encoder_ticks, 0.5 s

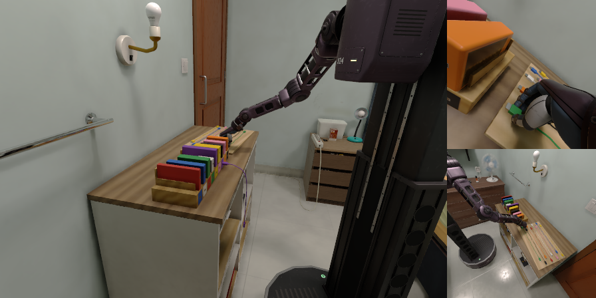R joints -1 47 -8 59 52 -26 8, 398 -499 805, 2 5 -100, 91 -41 0, 11, tips 12 27 105, 20 51 106, 5 51 105, -9 34 53, -18 33 48. Torso joints 820. Base. Camera 494 637 1214, -7 -94 -34, -100 7 3
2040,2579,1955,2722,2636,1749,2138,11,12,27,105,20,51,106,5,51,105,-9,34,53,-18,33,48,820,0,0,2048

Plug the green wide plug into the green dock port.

2012,2593,1980,2773,2604,1720,2187,0,15,48,97,18,39,101,5,41,100,-8,35,49,-18,34,44,820,0,0,2048
